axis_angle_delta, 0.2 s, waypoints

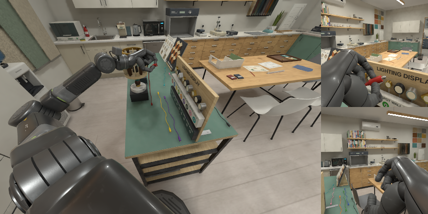R 384 -331 452, 38 79 -49, 78 1 62, 15, tips 17 25 107, 17 68 108, 6 43 75, -10 40 66, -22 39 60. L 465 357 391, 51 -63 -59, -83 -18 -53, 1, tips 18 -35 106, 19 -56 108, 6 -45 62, -10 -43 56, -22 -42 51. Base. Head 35 44. Camera 59 48 608, 59 41 -69, 57 -82 0

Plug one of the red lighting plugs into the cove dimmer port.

right position: 0.0 -0.1 0.1; rotation: -0.24 -0.97 -0.07 0.1; gripper: 1.5; thumb: 0.0 0.0 0.0; index: 0.0 0.0 0.0; middle: 0.0 0.0 0.1; ring: 0.0 0.0 0.0; little: 0.0 0.0 -0.2
left position: -3.3 -0.5 5.0; rotation: -0.34 -0.73 0.60 7.7; gripper: 0.1; thumb: 0.1 -1.2 -0.7; index: 0.3 1.4 -0.8; middle: 0.0 0.0 0.0; ring: 0.0 -0.1 -0.1; little: 0.0 0.0 0.0
base: 0.0 0.0 0.0
head: -1.0 -0.9
